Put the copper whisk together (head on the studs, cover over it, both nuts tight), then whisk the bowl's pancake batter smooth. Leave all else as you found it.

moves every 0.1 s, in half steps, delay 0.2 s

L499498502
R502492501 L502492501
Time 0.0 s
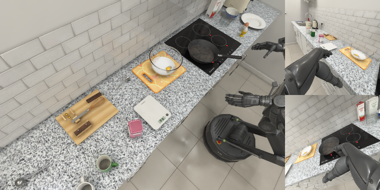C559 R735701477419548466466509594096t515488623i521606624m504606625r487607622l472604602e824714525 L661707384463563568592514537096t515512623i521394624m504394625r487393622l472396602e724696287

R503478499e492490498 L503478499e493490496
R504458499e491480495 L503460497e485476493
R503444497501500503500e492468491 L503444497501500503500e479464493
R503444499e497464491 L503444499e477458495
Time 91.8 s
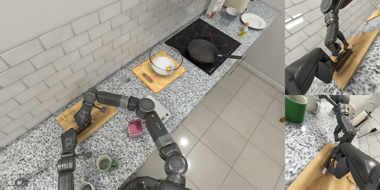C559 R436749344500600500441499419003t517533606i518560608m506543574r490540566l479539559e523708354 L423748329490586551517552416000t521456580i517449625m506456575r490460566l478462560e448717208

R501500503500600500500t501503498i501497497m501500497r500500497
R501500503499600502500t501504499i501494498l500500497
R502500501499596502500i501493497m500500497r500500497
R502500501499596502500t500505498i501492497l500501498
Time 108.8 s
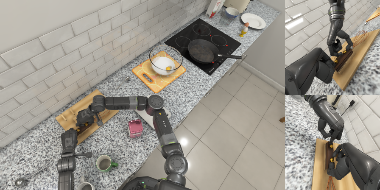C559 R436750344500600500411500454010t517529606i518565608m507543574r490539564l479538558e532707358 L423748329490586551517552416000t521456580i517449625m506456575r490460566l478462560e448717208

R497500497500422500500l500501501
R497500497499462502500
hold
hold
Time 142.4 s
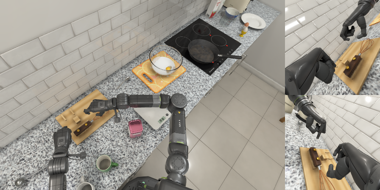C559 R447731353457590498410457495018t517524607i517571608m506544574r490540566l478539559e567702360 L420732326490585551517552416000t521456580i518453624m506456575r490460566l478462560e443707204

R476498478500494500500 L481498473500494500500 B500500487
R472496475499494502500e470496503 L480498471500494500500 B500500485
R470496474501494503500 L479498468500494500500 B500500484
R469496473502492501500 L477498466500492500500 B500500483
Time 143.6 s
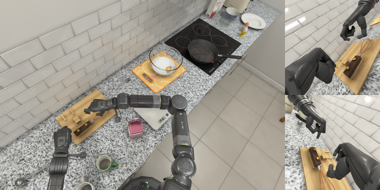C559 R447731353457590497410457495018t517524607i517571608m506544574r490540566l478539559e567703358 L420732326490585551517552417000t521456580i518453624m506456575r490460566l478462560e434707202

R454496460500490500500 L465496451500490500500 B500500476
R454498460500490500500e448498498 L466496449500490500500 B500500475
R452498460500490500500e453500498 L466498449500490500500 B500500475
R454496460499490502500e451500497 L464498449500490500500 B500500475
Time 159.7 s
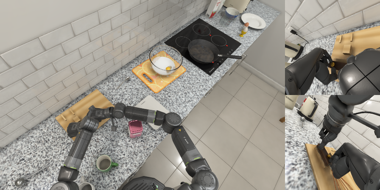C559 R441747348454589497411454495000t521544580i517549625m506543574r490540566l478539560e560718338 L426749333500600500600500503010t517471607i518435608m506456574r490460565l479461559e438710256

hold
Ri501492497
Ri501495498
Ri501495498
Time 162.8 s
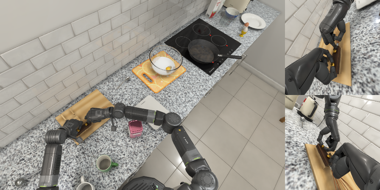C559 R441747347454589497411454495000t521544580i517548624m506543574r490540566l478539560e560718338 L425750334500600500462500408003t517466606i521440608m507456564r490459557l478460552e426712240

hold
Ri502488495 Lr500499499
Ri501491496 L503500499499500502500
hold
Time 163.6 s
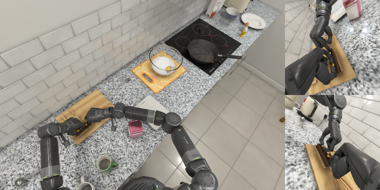C559 R441747347454589498411454495000t521544580i517547624m506543574r490540566l478539560e560718338 L426750334501600500435501424004t518466606i519440608m507455562r490458556l478459551e429711245

L498500499499428502500t500502501i501498500e460504439
Ri502488495 L499500497500406500500t499503500i500497500
Ri501490495 L501500498501402498500t500504500i500497500
Ri500491496 L503498499503400499500t500502500i500497500m500500501r500501501l500500501
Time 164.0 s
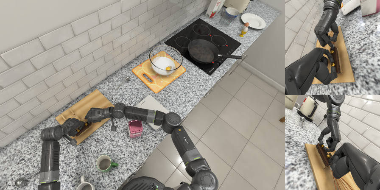C559 R441747348454589498411454496000t521544580i519547624m506543574r490540566l478539560e560718338 L425750334499600499469499405007t518468606i521438608m507455562r490458556l478459551e424712236

L503496499502400501500i498498500m500501505r500500503
Ri501492496 L503496499500398500500i497499500m500501506r500501504l501502505
L503498499500392500500m500500506r500501507l500501503
Ri502490496 L502500501500386500500i498500500m500500506l501502504
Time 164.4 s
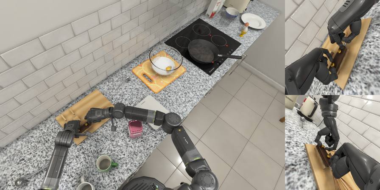C559 R441747347454589498411454495000t521544580i517546624m506543574r490540566l478539560e560718338 L425750333500600500534500406010t517471606i520435608m507456567r490458559l478459553e422710233

L502498501500382500500m500500505r500501504l501502503
Ri502489495 L502498501500382500500r500500502l501501503
Ri501491496 L503498499498380499500m500500502r500500502
L504500499498386499500
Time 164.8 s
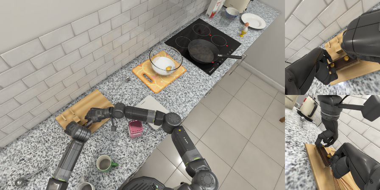C559 R441747348454589498411454496000t521544580i519546624m506543574r490540566l478539560e560718338 L426750333500600501589500455010t518471606i518435608m507456573r490460565l479462558e429709245

Ri500492496 L504500499497420501500l500499501
L503500499497462501500
Ri501491496 Ll500500501
Ri502489495
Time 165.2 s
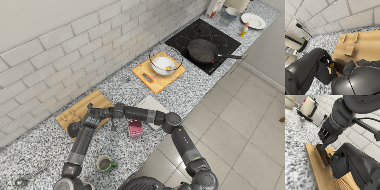C559 R441747347454589497412454495000t521544580i517547624m506543574r490540566l478539560e560718338 L426750333499600500600501508010t518471606i518435608m507456574r490460566l479461559e440709257

hold
Ri502489495
Ri502488495
hold
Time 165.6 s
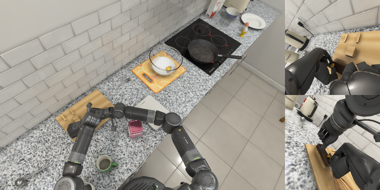C559 R441747347454589497412454495000t521544580i518546624m506543574r490540566l478539560e560718338 L426750333500600500600500509010t518471606i518435608m507456574r490460566l479461560e440709257

Ri501490495 Lt500498501i500503500
Ri501490495 L503500499500504500500t500495501i501505500
Ri500493496 L504500499500508500500t500496500i501505500
Ri501494497 L504500499500512500500t500497500i501505500
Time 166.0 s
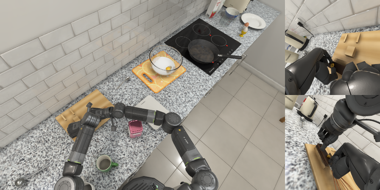C559 R440747347454589497411454495000t521543580i518544623m506543574r490540566l478539560e560718338 L426750333500600500600500508007t518469607i518438608m507456574r490460566l479461560e440709257

Ri502491496 L502500501500516500500t500501499i500502499e485494487
L500500500501548498500t501496497i501507496m500500498r500500498l500499498
L499500502501582498500t501491494i502512492m500500497r500500497l501500497
Ri499492496 L500498500500608500500t501489494i503513492m500500497l501500497
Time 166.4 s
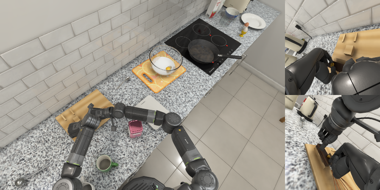C559 R441747348454589498412454496000t521544580i520546624m506543574r490540566l478539560e560718338 L426750333500600500600500493004t518466606i518439608m507456574r490460566l479461559e437708254

Ri498493496 L500498500500614500500t500492496i502511494m500500497r500500497l501500497e440504418
L500498500500616500500t500496499i501507497m500500497r500500497
Ri502491496 L501498503500614500500t500495498i500508496m500500497l500500498
Ri501491496 L499498502500610500500t500494497i501510495m500500497r499500497l500500498
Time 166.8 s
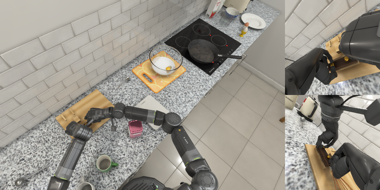C559 R441747347454589497411454495000t521544580i518545623m506543574r490540566l478539560e560718338 L426750333500600499570500428003t518466606i518440608m507456570r491460562l479461555e425710239

Ri502491496 L499500502501604498500t500492496i501511494m500500497l500500498e484498470
Ri502490496 L499500502501598498500t500491496i502512493m500500497r500499497l500499498
L499498502501596498500t500489495i503513492m500500497l500499498
Ri501492496 L499498502500596500500t500488494i503514491r500499498
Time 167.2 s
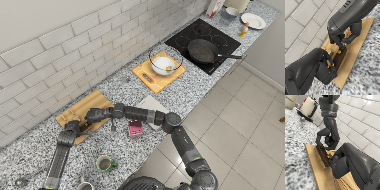C559 R440747347454589497411454495000t521544580i518544623m506543574r490540566l478539560e560717338 L426750333500600499507499400003t518466606i518440608m507456566r490460559l479460553e422710232

L499498502500600500500m500499498r500499498l500499499
Ri501493496 L501500503502596501500t500487494i501515491
Ri500494497 L504498501503566499500t501487494r499499499l500499499
hold
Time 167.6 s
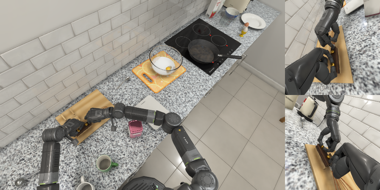C559 R440747347454589497411454495000t521544580i518544623m506543574r490540566l478539560e560717338 L426750334500600500445500416003t518466606i521440609m507455563r490458556l478459551e427711241

L502500501500508500500
Ri501493497 Lt501491496i500512493r500499499
Lt501495498i500508495
Ri501492496
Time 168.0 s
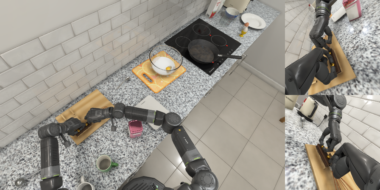C559 R441747347454589497411454495000t521544580i518545623m506543574r490540566l478539560e560717338 L426750334501600500434501425004t517466606i519440609m507455563r490458556l478458551e429711245

Lr500499500
L499500502500498500500t500496498i501506496
L499500502500496500500t500499500i500502499r499500500
Ri502491496 L497500501499488502500t500501500i500499500r500501500
L496500501499458502500t500501500i500498500
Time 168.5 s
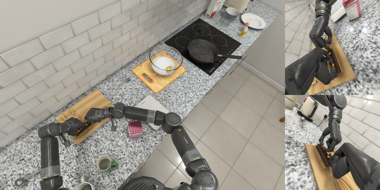C559 R441747347454589497411454495000t521544580i518545623m506543574r490540566l478539560e560717338 L426750334501600500435501424004t518467606i518441608m507455563r490457556l478458551e429711245

L496500499499424502500t500502500i500497500e459500437
Ri502490495 L499500497500404500500t499503500i499497500
L501498496501402498500t499504500i499496500
L503498499503402499500t500502500
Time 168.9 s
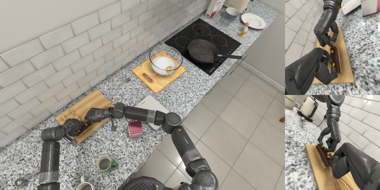C559 R440747347454589497411454495000t521544580i518544623m506543574r490540566l478539560e560717338 L425750334499600499471499404008t518469606i518437609m507455563r490458556l478458551e423711235

L503498499501400498500m500501505r500501504l500501503
L504500501500398500500m500501506
L504498501500390500500i500500499m500500506r500501507l501502506
L504498501500386500500m500500506l501501503
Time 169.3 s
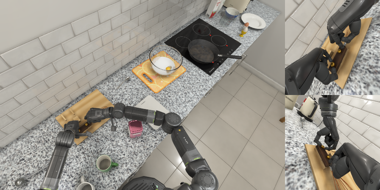C559 R440747347454589497411454495000t521544580i518544623m506543574r490540566l478539560e560717338 L426750333500600500536500407011t518471606i517435609m507456567r490459559l478459553e422708233

L502498501500382500500t499500500m500500505
L502498501500380500500r500500502l500500502
L504498501499382502500r500500502
L504498499497388501500r500500502
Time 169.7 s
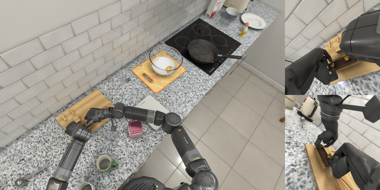C559 R440747347454589497411454495000t521544580i518544623m506543574r490540566l478539560e560717338 L426750333500600501590500457011t517471606i517435608m507456573r490459564l479460557e429708245

L504500499498424499500m499500501l500500502
L503500499498464499500
hold
hold
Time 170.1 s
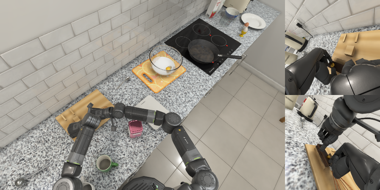C559 R441747347454589497412454495000t521544580i518544623m506543574r490540566l478539560e560717338 L427750333500600500600500509011t517471606i518435608m506456574r490459566l478461559e440708257

hold
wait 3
L499500502500504500500t500495500i500505500
L501500503500510500500e493494496
L501500503500512500500i501505500
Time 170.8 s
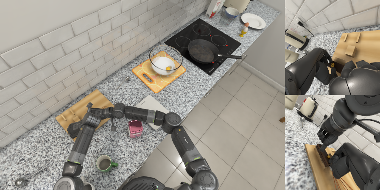C559 R440747347454589497412454495000t521544580i518544623m506543574r490540566l478539560e560717338 L427750333500600500600500509011t517471606i518435608m506456574r490459566l478461559e440708257

L500500500500520500500i501505500
L499500502500550500500t500503500i500501500
L498502499500586500500t501499498i501504497m500500499r500500499l501500499
L498500499500608500500t501494496i501508495m501500497r500500497l501500497e432502418
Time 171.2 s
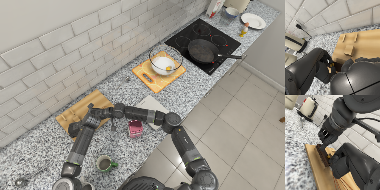C559 R440747347454589497412454495000t521544580i518544623m506543574r490540566l478539560e560717338 L427750333500600500600500498004t517467607i518440609m506456574r490459566l478461559e436707254

L498500499501614498500t501489494i502511493
L500498500500614500500t501489495i502512494m500500497r500500497l501500497
L499498502500614500500t501487494i503513493m500500497r500500497
L499498502500608500500m500500497l500500498e475504452
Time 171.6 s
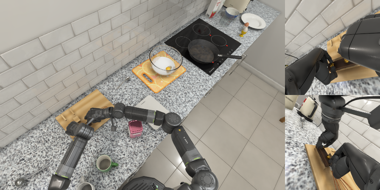C559 R440747347454589497412454495000t521544580i518544623m506543574r490540566l478539560e560718338 L426750333500600500575500434004t518467606i518441607m507456571r490459563l479461557e425708238

L499498502501604498500i501514493m500500497r500500497l500500498e484498470
L503498503501600498500t503487493m500500497l500500498
L501500503500596500500m500500497r500499497l500499498
L499500502500594500500
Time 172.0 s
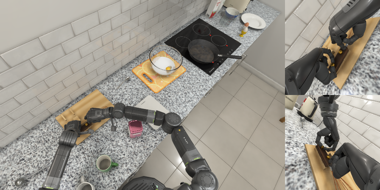C559 R440747347454589497411454495000t521544580i518544623m506543574r490540566l478539560e560718338 L426750333500600500513500401003t517466606i522442608m506456567r490460560l479460554e421709232

L499500504500598500500m500500497l500499498
L499500502501594498500m500499498r499499498
L499500502501564498500
L500500500500530500500
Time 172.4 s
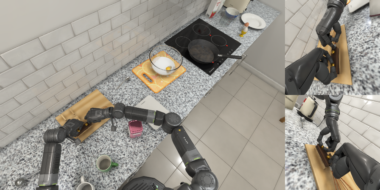C559 R440747347454589497411454495000t521544580i518544623m506543574r490540566l478539560e560718338 L426750334500600500451500413003t518467607i519441608m507456564r490459557l478459552e427711241

hold
hold
L500500500t501490495i501510494m500500499r500499499l500499500
L500500500500498500500t500495497i500505497r500499500
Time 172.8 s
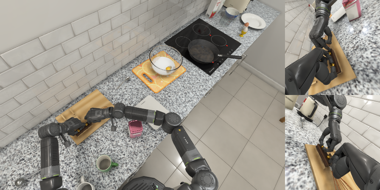C559 R440747347454589497411454495000t521544580i518544623m506543574r490540566l478539560e560718338 L426750334500600500434500425004t518467606i519441608m507455563r490458556l478459551e429710245

L497500501500494500500t501500500i501500500m500500501r500501500l500501500
L497500501500474500500t500501500i500499500m500500501r500501500l500501500
L497500501500440500500t500502500i500498500e466500449
L499500497500412500500t500503501i500498500
